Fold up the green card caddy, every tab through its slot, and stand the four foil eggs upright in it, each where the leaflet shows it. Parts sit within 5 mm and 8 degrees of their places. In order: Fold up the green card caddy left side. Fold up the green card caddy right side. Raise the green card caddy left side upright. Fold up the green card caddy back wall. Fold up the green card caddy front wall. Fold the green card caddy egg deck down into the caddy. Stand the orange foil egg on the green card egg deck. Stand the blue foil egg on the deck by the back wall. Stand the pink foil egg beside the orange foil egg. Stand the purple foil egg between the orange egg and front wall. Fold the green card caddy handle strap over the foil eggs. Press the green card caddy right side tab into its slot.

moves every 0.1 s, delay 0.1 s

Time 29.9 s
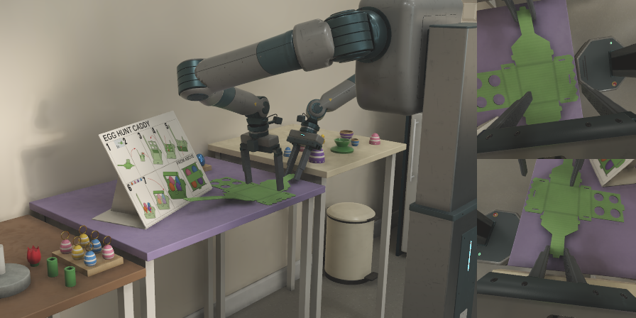C515 R550663786465587464428500569033e645559818 L525656741514599507572495431128e475559669

R500498499 L504520500
R499491498
R497482496
R494472492
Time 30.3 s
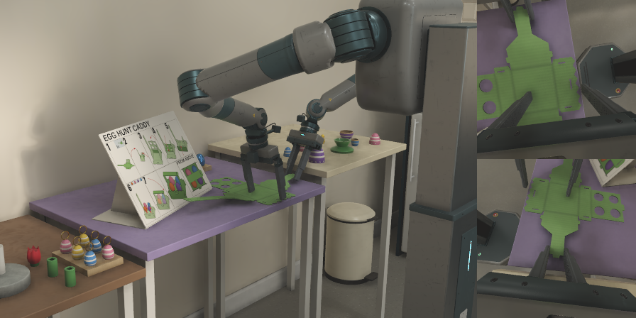C515 R550662786466587464428500569034e645558818 L527663742518598511572495431128e476564666

R491464488
R486459483
R480457478
R475458473
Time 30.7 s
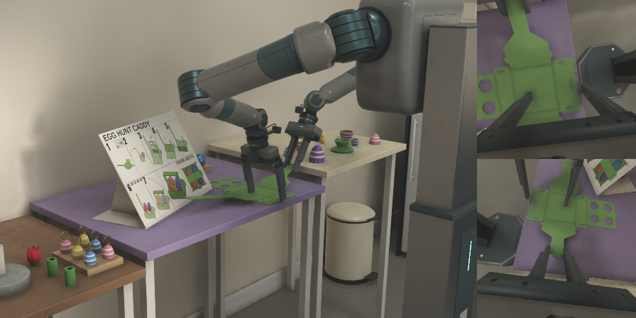C515 R548653784465587464428500569034e645553819 L527664742517598512572496431128e476564666

R471461468
R467466464e464485499
R465473462
R465481462
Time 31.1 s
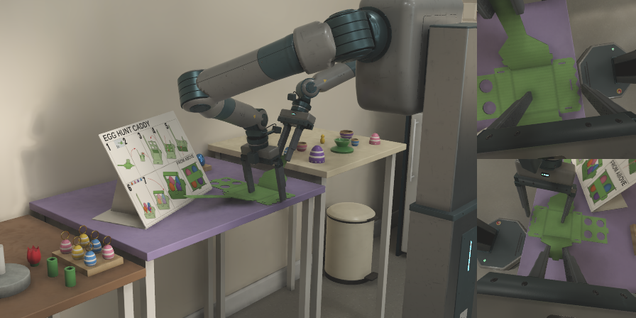C515 R540641775466587464428500569034e638548820 L527664742517598512572496431128e476564666

R467488464
R472495468
R478497474500500500497
R486498483
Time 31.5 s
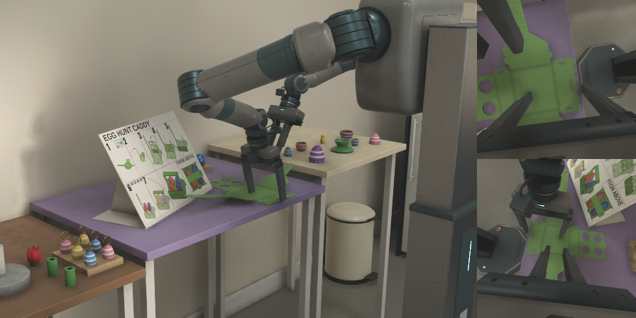C515 R529636764466587464428501569032e626546818 L527664742517598512572496431128e476564666

hold
R497499496500500501497
hold
R500499499500500501497
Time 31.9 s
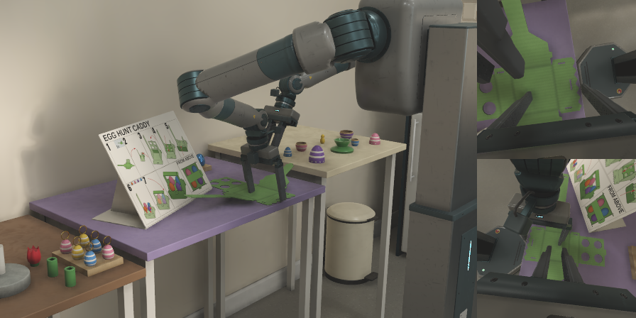C515 R525636760466587464428500569026e621547817 L527664742517598512572496431128e476564666

hold
R501499499500500500497 L500499499500500500500
hold
hold
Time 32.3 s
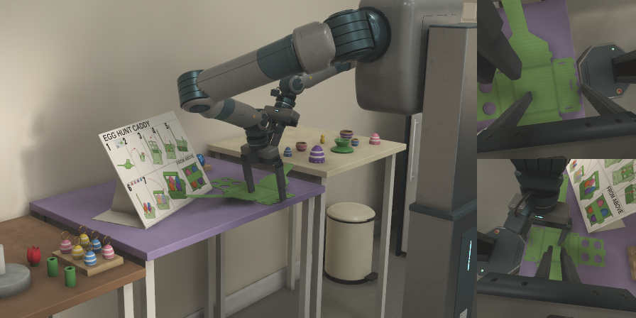C515 R525636760465586464428500569020e621547817 L527664742517598512572496431128e476564666

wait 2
R505501504500500500530 L501500499
R510504510
R520509520 L501501499
R529513529
